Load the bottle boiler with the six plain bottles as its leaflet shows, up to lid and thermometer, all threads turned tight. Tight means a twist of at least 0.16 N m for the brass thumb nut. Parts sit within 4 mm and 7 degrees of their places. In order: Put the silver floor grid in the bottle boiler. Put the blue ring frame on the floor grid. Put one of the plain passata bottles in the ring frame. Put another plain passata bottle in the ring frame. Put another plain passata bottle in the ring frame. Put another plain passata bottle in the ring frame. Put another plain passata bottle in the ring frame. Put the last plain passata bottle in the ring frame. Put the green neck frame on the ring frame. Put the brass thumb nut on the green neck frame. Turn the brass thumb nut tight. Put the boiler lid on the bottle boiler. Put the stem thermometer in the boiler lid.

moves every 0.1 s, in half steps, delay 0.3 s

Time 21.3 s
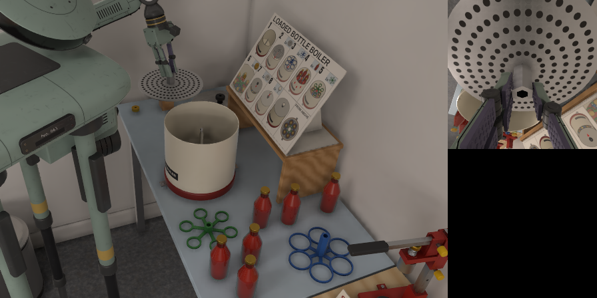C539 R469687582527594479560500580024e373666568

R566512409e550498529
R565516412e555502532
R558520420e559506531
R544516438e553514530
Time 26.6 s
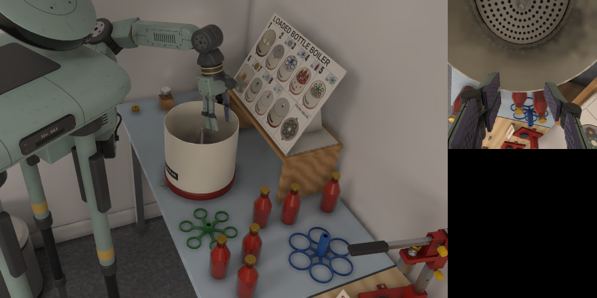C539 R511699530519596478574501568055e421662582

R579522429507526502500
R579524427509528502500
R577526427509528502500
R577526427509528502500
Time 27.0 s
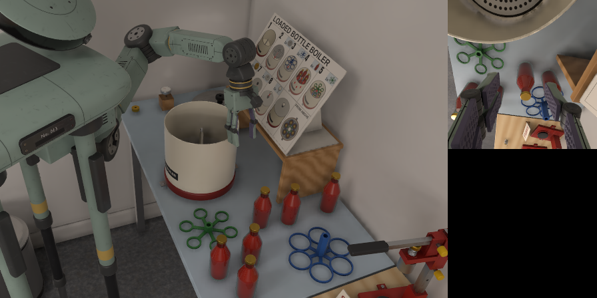C539 R528701515511597480585501552055e451664579

R577526429508526500500
R579528429508526500500
R579528429508526500500
R577528429508526500500
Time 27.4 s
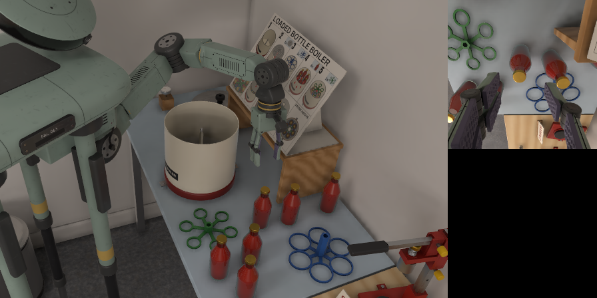C539 R544706499504599485594501534055e474664566

R578528431508526498500
R579530429508524498500
R578534431508522498500
R576538432508522498500
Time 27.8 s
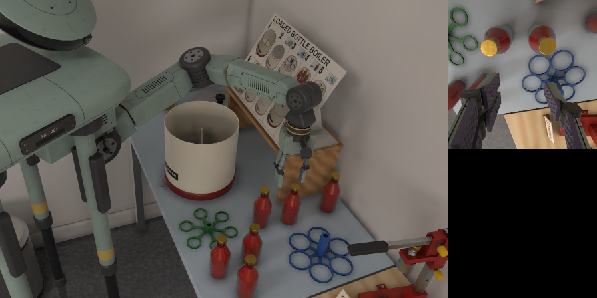C539 R561712484500600491599501515055e493666548

R573546437507522496500e540520393
R563550445505518497500
R543544467503514495500
R525536484503508497500
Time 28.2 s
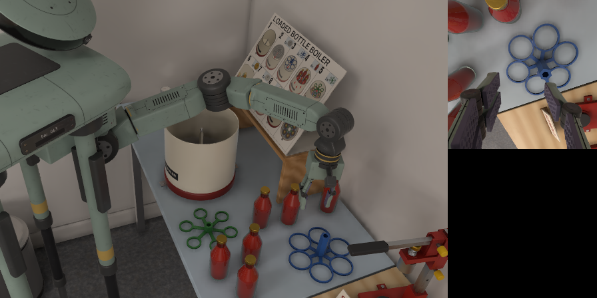C539 R577719469498600496600502498055e506671525

R510520500
hold
R500500502
hold
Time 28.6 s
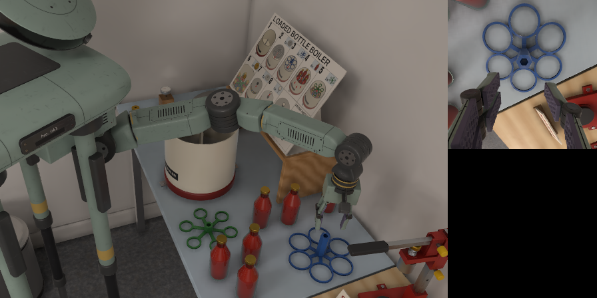C539 R586728461499600500599501488055e511676509

hold
R500504502500496498500
R501510504500490498500
R502518508500478500500
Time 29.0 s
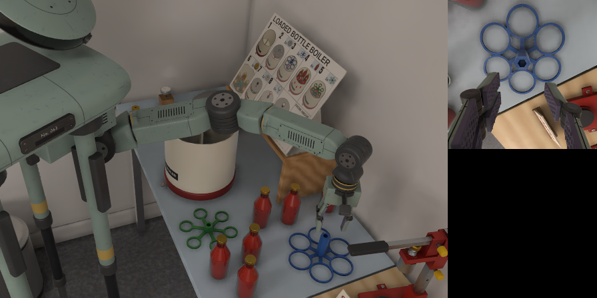C539 R586729461500600500599500488055e511676509

R500526510500470502500
R500530510498464500500
R501532512500462500500
R501532512500462500500
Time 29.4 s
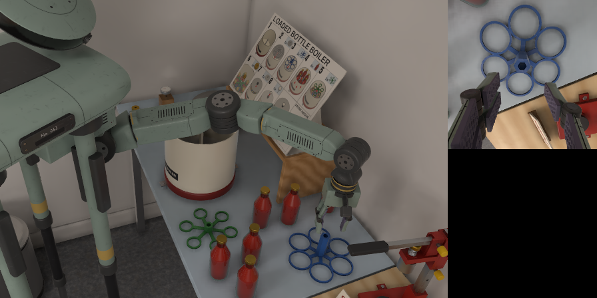C539 R586731461500600500600500496055e511677510

R500534510500464500481
R502542510500470500500
R502548508500478500500
R501544504500488500500
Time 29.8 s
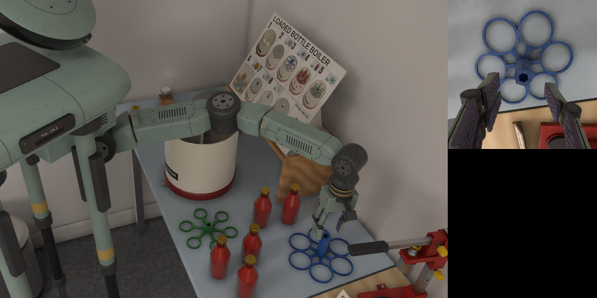C539 R587738464500600500597500526055e511679513

R500532500500496498474
R500518500
R500508500
R500502500
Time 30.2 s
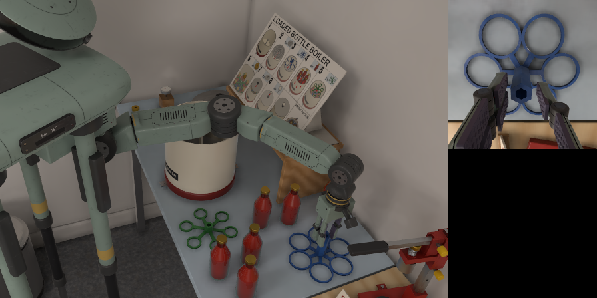C539 R587747465500600500592500539035e511683515

hold
hold
R500486498
R497466495500502500500
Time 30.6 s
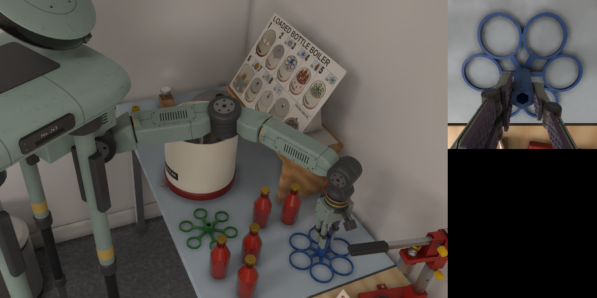C539 R587749465501600500592500539024e511684515

R490434486500504500500
R480412476500506500500
R469400475500508500500
R460394479500508502500
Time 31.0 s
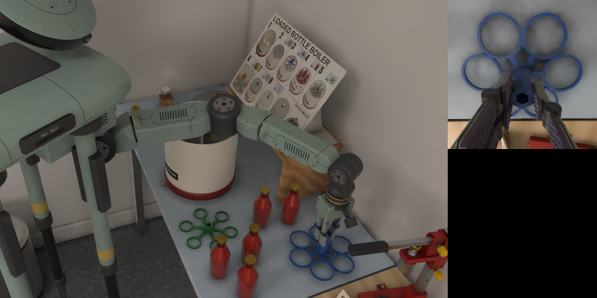C539 R586744464501600500592500538023e511683515

R450396490500508502500
R442400500500510502500
R436412518500512502500
R430418532500512502500
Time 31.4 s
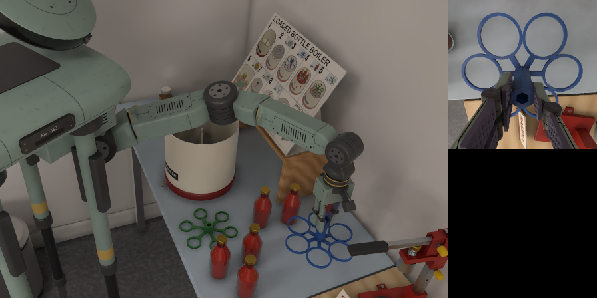C539 R581726460501600500594499534023e509672515

R423430548499512502500
R421440557499512502500
R417450566500512502500
R420456567500512502500
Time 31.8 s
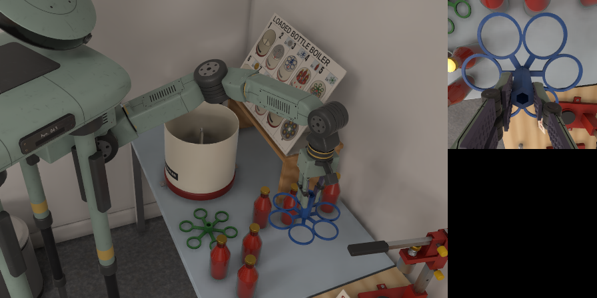C539 R565705464501600500597499525023e503661524

R421460571500512502500
R420460577500512502500
R423466581500512502500
R426470584499512502500
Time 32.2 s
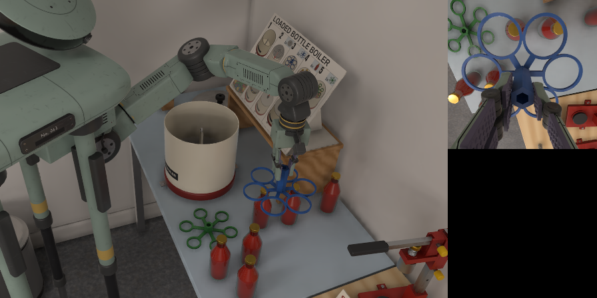C539 R548694477501600500599499516023e491654541

R429476588500512502500
R432482591500512502500
R434488592501512504500
R434492592501510504500
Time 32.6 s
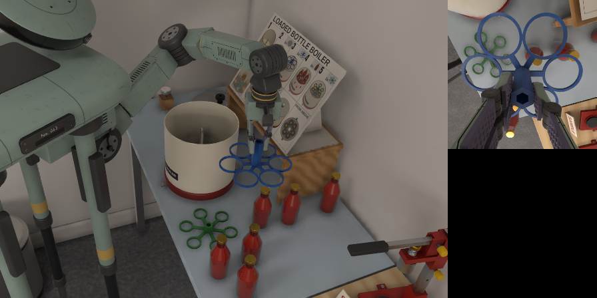C539 R534688492501600500600499508023e476652557

R433496597500510502500
R432500599500510500500e399520550
R435504596499510502500e390510539
R435506594500510502500e386504530
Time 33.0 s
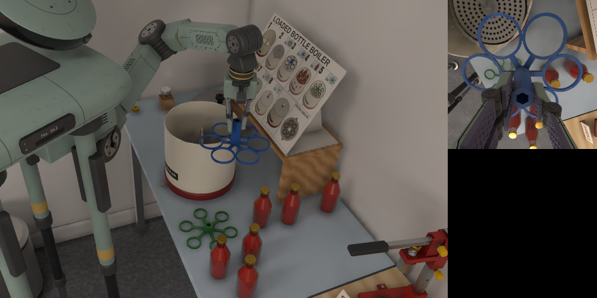C539 R518685513500600500600500499023e460655571

R438512590500508502500e392508522
R441518585500508502500e397510515
R456518564e417502504
R473514540500504500500e449502500
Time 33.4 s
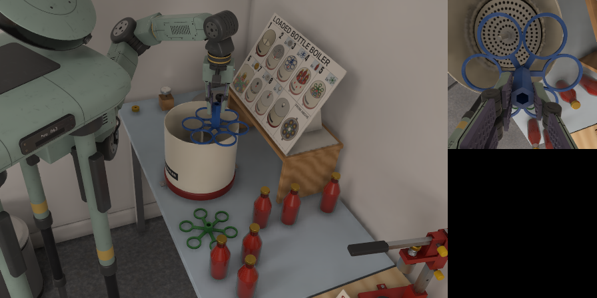C539 R504685533501600500600499491023e438659580

R488510517
hold
R500500500
hold
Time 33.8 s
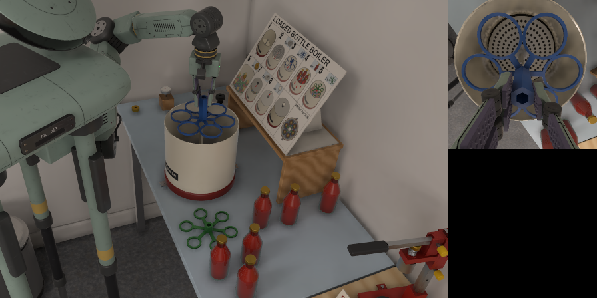C539 R495689545500600500599500487023e420660582

R500500500
R500512500500498500500
R500524500
R498536500
R498544500
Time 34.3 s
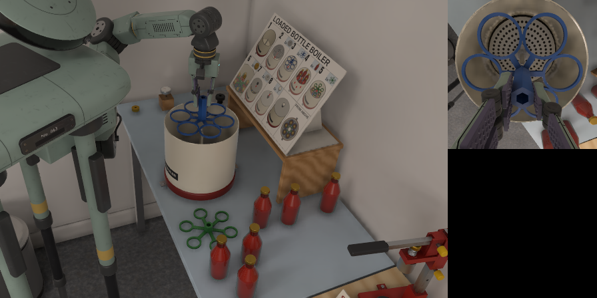C539 R495689545500600500599500487023e419661582

R500544500
R500538500
R500532500
R500534500
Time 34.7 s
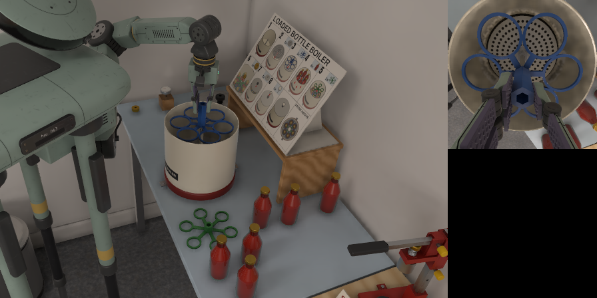C539 R495696545500600500599500488023e418664583

R500544500e490506500
R500558500e480490495
R500566500e481498498
R500568500
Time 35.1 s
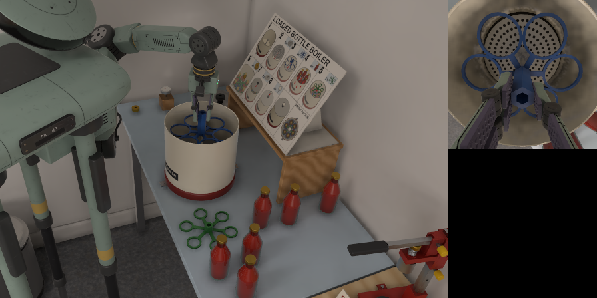C539 R495704545500600500599500488023e418668584

R500564500
R500552500
R500534498
R500524498
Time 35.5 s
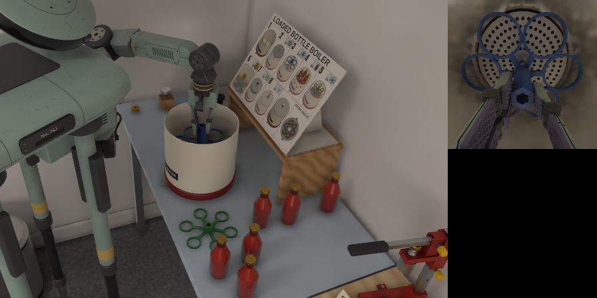C539 R495718545500600500599500488023e415669584

hold
hold
R502500500
hold
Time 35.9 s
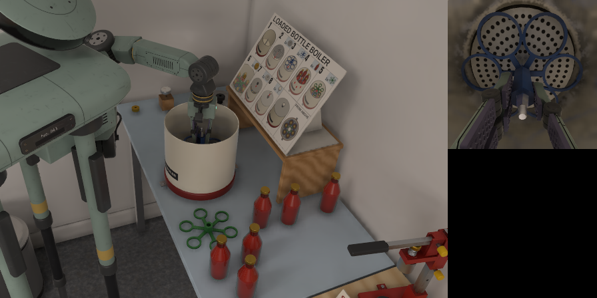C539 R495726545500600500599500488023e415673586

R502500500502500500510
R500500500502500500507
R500500500
hold
R500498500500500500509
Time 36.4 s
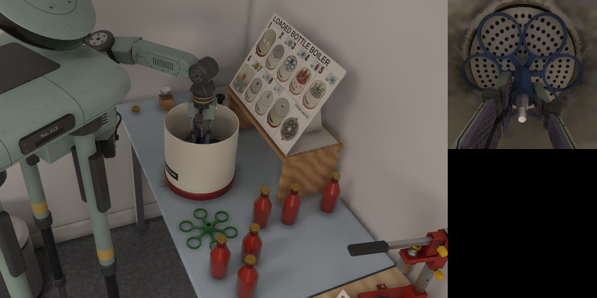C539 R495727545500600500599500488025e415673586

R500486500
R500468500
R500438500
R500416500
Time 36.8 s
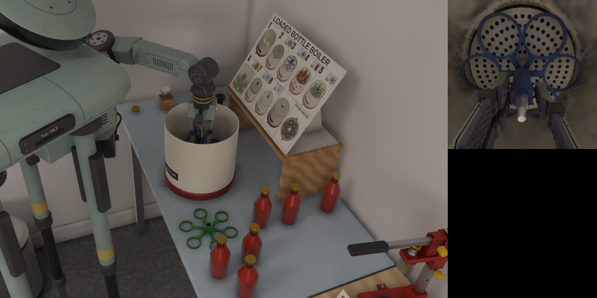C539 R495727545500600501599500488031e415673586

R501414498
R504426493500500500515
R522438474
R542452453
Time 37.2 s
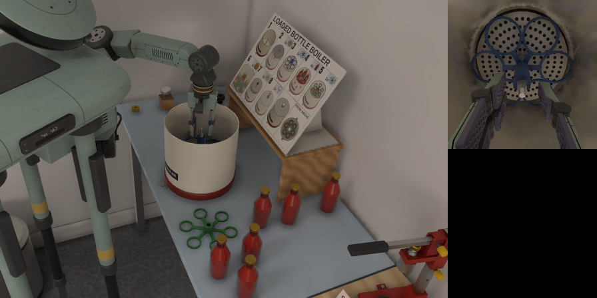C539 R495715545500600501599500488040e415668584

R560468434
R567484422
R571496419e611492481
R569502419498500500500e610504479
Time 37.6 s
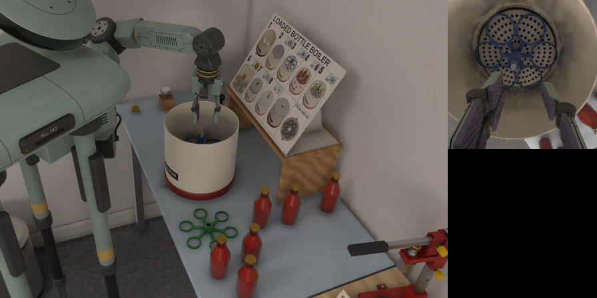C539 R500701540501600501599500488051e422660581

R571506421e604500472
R572510416e611512466
R569516419e604520464
R567524422
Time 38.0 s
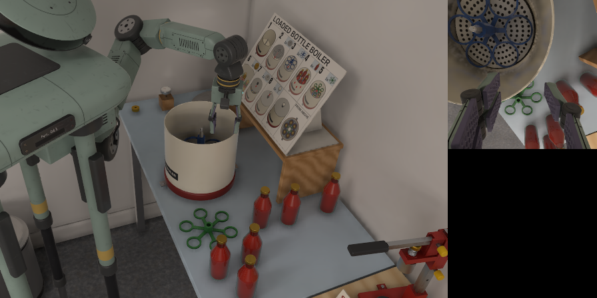C539 R514699523499600500599501488055e444656577

R567530422
R568536424
R563546431
R553552440
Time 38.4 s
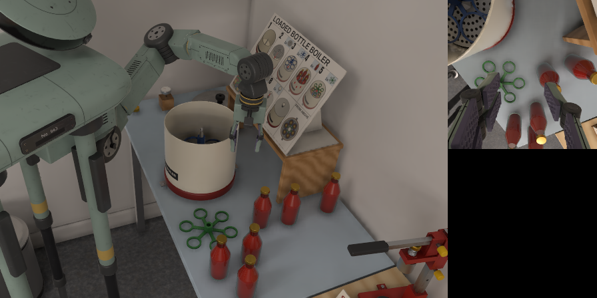C539 R529702506499600500599501488055e466658568

R534546461
R516536482
R507522496
hold
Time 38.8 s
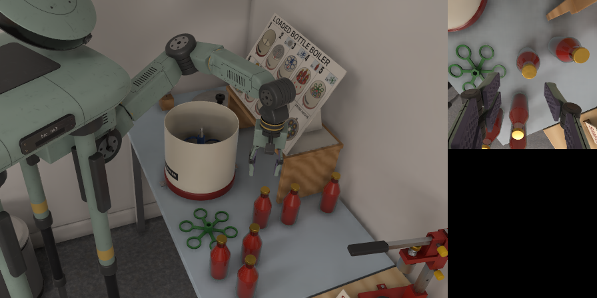C539 R542711491499600500599501488055e482660557

hold
hold
R499508504
R498520509500500500484
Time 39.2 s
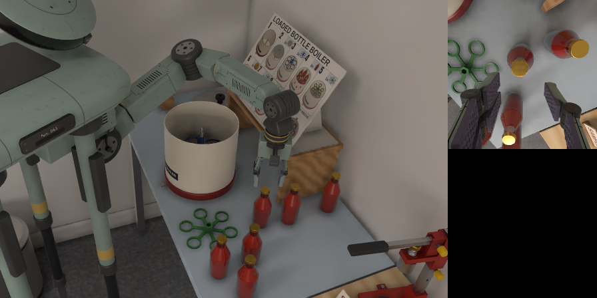C539 R544716488500600500599500488055e485662556

R498536515
R498548519
R498550515
R498546507
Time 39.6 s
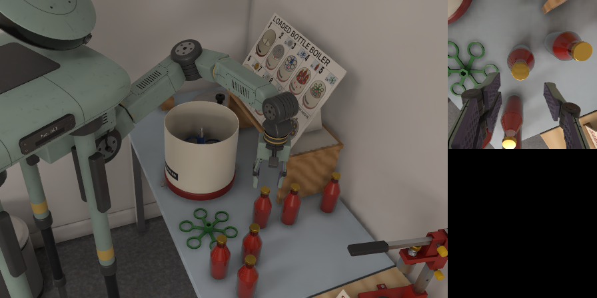C539 R544719490500600500599500488051e484663557

R499536502
R500524500500500500478
R500512500
R500506500
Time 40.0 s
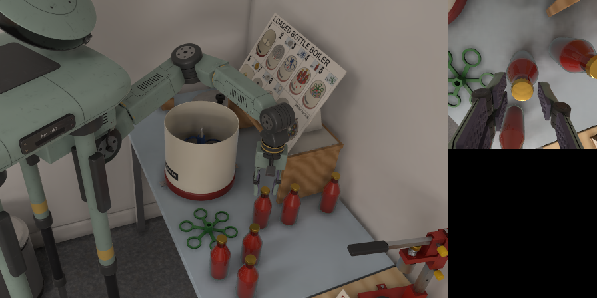C539 R544729492500600500599500488039e484668560

hold
hold
hold
hold
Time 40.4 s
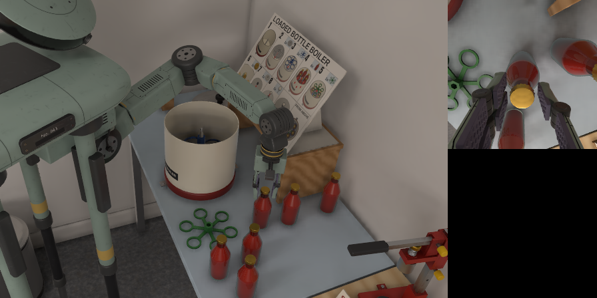C539 R544732492500600500599500488036e484669560

hold
hold
R500484500500498500500
R499464502500496500500
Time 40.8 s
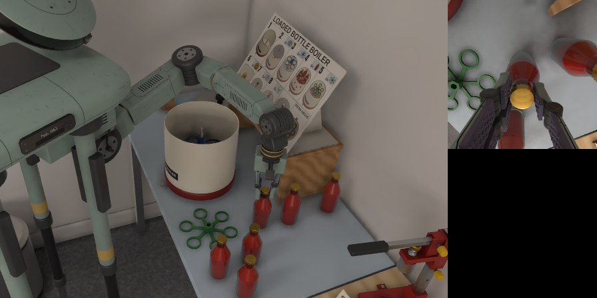C539 R544732492500600500599500488026e484670560

R495434512500492500500
R489410523500486498500
R486398534500482500500
R481396540500478500500
